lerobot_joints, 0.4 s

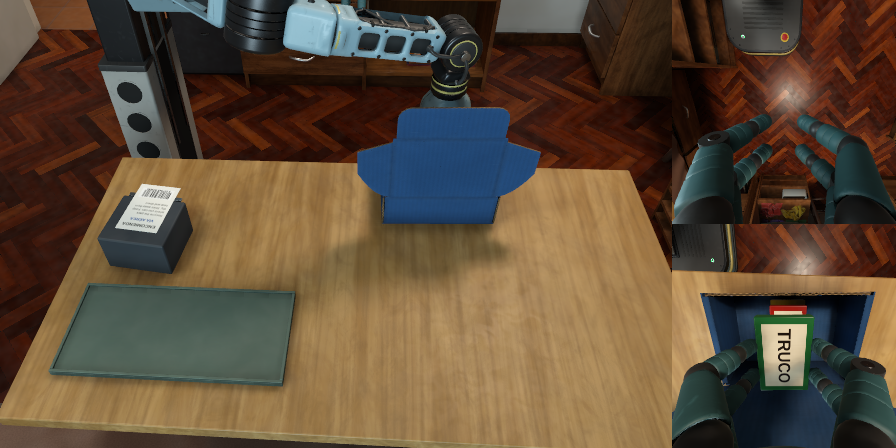R joints 90 47 -106 66 97 -76 15, 566 -357 114, -1 0 -100, 100 5 -1, 53, tips 19 -34 131, 19 35 131, -19 35 131, -19 -35 131. L joints 101 41 -114 120 89 -71 -13, 388 123 130, 0 0 -100, -1 100 0, 26, tips 19 21 131, 19 -21 131, -19 -21 131, -19 21 131. Torso joints 710. Base. Camera 455 -1193 802, -7 69 -73, 100 7 -2
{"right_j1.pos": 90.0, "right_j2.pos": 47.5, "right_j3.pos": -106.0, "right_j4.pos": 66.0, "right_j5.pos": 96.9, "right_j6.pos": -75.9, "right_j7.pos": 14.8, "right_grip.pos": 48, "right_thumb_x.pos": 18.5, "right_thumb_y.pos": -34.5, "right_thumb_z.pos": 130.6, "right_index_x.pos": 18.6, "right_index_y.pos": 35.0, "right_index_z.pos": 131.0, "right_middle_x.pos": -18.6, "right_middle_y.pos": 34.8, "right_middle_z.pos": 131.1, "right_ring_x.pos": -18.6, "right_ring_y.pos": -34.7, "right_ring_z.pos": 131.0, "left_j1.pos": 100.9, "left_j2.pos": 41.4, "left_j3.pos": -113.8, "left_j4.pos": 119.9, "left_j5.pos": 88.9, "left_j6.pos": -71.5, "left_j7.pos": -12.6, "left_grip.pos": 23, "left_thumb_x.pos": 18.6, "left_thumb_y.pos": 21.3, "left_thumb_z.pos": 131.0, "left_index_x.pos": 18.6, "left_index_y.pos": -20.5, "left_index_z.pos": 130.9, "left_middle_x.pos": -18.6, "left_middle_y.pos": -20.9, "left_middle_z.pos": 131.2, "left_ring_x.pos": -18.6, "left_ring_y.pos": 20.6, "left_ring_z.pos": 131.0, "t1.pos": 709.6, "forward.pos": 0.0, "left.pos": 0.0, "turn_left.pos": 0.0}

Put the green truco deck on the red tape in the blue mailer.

{"right_j1.pos": 89.6, "right_j2.pos": 46.8, "right_j3.pos": -105.8, "right_j4.pos": 65.0, "right_j5.pos": 96.7, "right_j6.pos": -75.2, "right_j7.pos": 14.6, "right_grip.pos": 34, "right_thumb_x.pos": 18.5, "right_thumb_y.pos": -27.9, "right_thumb_z.pos": 129.9, "right_index_x.pos": 18.6, "right_index_y.pos": 24.0, "right_index_z.pos": 129.4, "right_middle_x.pos": -18.6, "right_middle_y.pos": 23.7, "right_middle_z.pos": 129.4, "right_ring_x.pos": -18.6, "right_ring_y.pos": -23.1, "right_ring_z.pos": 129.4, "left_j1.pos": 100.9, "left_j2.pos": 41.5, "left_j3.pos": -113.8, "left_j4.pos": 119.8, "left_j5.pos": 88.9, "left_j6.pos": -71.4, "left_j7.pos": -12.7, "left_grip.pos": 23, "left_thumb_x.pos": 18.6, "left_thumb_y.pos": 21.5, "left_thumb_z.pos": 131.0, "left_index_x.pos": 18.6, "left_index_y.pos": -20.9, "left_index_z.pos": 131.0, "left_middle_x.pos": -18.6, "left_middle_y.pos": -21.3, "left_middle_z.pos": 131.3, "left_ring_x.pos": -18.6, "left_ring_y.pos": 21.0, "left_ring_z.pos": 131.1, "t1.pos": 709.6, "forward.pos": -0.2, "left.pos": -0.1, "turn_left.pos": 0.0}
